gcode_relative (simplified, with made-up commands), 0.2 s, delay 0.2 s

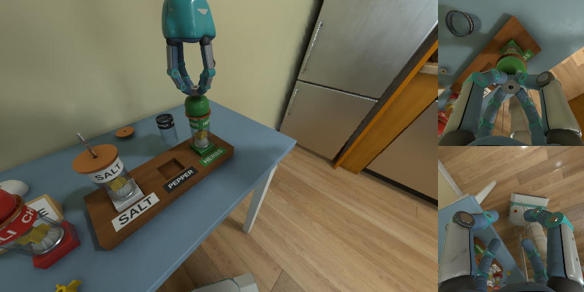R 296 -414 1124, -1 0 -100, -80 59 1, 49, tips 0 -31 123, 32 0 123, 0 31 123, -32 0 123. L 457 -37 1023, 0 0 -100, 55 -84 0, 19, tips 0 15 122, 16 0 122, 0 -17 122, -17 0 122. Base. Head -13 42. Camera 158 -19 1129, 73 -16 -67, -22 -98 0

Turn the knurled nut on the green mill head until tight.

T1 G91 G1 X0.0 Y0.0 Z0.0 A0.0 B0.0 C0.0 S49.8
T2 G91 G1 X0.0 Y0.1 Z-0.9 A0.0 B0.0 C-23.7 S4.3
